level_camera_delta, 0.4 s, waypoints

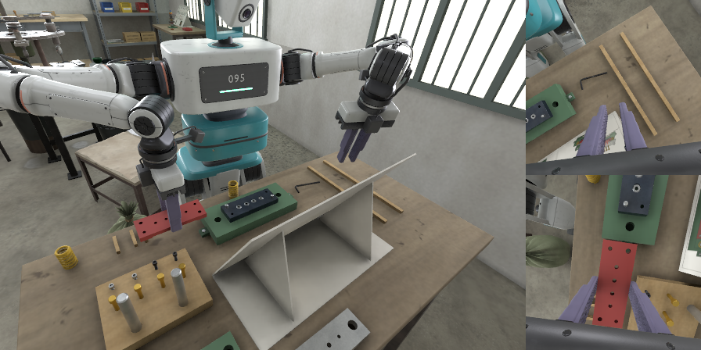R -199 451 458, -5 100 7, 55 8 -83, 56. L 245 370 626, -5 97 25, 98 0 19, 23. Base. Camera 539, 2 58 82, 100 -4 0

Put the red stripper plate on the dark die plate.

R626492574495499496490 L500500500500500500500 B500500500
